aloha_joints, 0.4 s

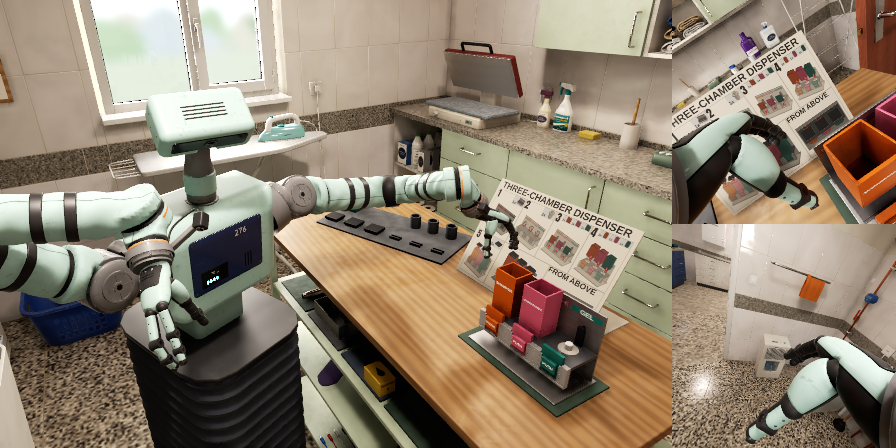R joints 11 126 36 144 -119 100 -78, 349 -261 339, 43 20 -88, 59 -80 11, 81, tips 13 -10 103, 18 89 104, 3 90 105. L joints 34 76 -7 106 88 -122 134, 501 478 206, 26 -11 -96, -39 -92 1, 72, tips 13 3 105, 18 -81 105, 3 -82 106. Torso joints 272. Base. Camera 853 -536 760, -59 69 -43, 77 64 -3
[0.600, 1.327, -0.124, 1.850, 1.544, -2.136, 2.330, 0.90, 0.013, 0.003, 0.105, 0.018, -0.081, 0.105, 0.003, -0.082, 0.106, 0.189, 2.199, 0.628, 2.512, -2.080, 1.745, -1.364, 1.00, 0.013, -0.010, 0.103, 0.018, 0.089, 0.104, 0.003, 0.090, 0.105, 0.272, 0.000, 0.000, 0.000]

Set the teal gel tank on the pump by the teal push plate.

[-0.003, 1.335, 0.380, 1.975, 1.459, -1.962, 2.168, 0.90, 0.013, 0.003, 0.105, 0.018, -0.082, 0.105, 0.003, -0.081, 0.105, 0.186, 2.203, 0.628, 2.509, -2.080, 1.743, -1.363, 1.00, 0.013, -0.010, 0.103, 0.018, 0.089, 0.104, 0.003, 0.090, 0.105, 0.272, 0.000, 0.000, 0.000]
